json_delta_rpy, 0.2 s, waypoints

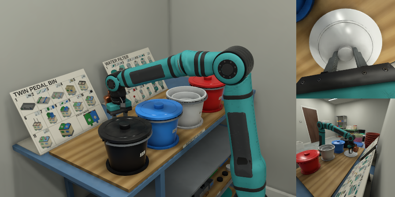R 690 41 43, 0 0 -100, 38 92 0, 42. Camera -248 1043 722, 56 -74 -37, -80 -59 -4

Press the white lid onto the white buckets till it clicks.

{"arm": {"position": {"x": -0.5, "y": 0.0, "z": 34.8}, "rotation": {"roll": -0.2, "pitch": -0.1, "yaw": -0.1}, "grip": 0.25}}
